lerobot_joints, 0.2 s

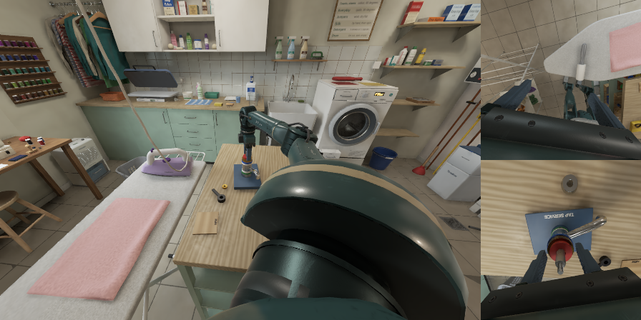R joints 60 72 -51 47 -104 92 110, 407 -677 145, 0 0 -100, -67 74 0, 56. L joints -24 137 37 88 132 -94 25, 436 321 427, 0 0 -100, 0 -100 0, 110. Torso joints 477. Base. Head -58 33. Camera 76 -76 564, 44 -71 -55, -85 -53 0
{"right_j1.pos": 60.3, "right_j2.pos": 72.2, "right_j3.pos": -50.7, "right_j4.pos": 47.4, "right_j5.pos": -103.7, "right_j6.pos": 92.0, "right_j7.pos": 110.0, "right_grip.pos": 51, "left_j1.pos": -23.7, "left_j2.pos": 136.7, "left_j3.pos": 37.0, "left_j4.pos": 88.3, "left_j5.pos": 131.8, "left_j6.pos": -94.4, "left_j7.pos": 24.8, "left_grip.pos": 100, "t1.pos": 476.5, "forward.pos": 0.0, "left.pos": 0.0, "turn_left.pos": 0.0, "pan.pos": -58.3, "tilt.pos": 33.2}

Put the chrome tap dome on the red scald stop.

{"right_j1.pos": 60.6, "right_j2.pos": 72.3, "right_j3.pos": -50.6, "right_j4.pos": 47.5, "right_j5.pos": -103.8, "right_j6.pos": 92.3, "right_j7.pos": 110.0, "right_grip.pos": 52, "left_j1.pos": -23.7, "left_j2.pos": 136.7, "left_j3.pos": 37.0, "left_j4.pos": 88.3, "left_j5.pos": 131.8, "left_j6.pos": -94.4, "left_j7.pos": 24.8, "left_grip.pos": 100, "t1.pos": 476.6, "forward.pos": 0.0, "left.pos": 0.0, "turn_left.pos": 0.0, "pan.pos": -58.2, "tilt.pos": 33.2}
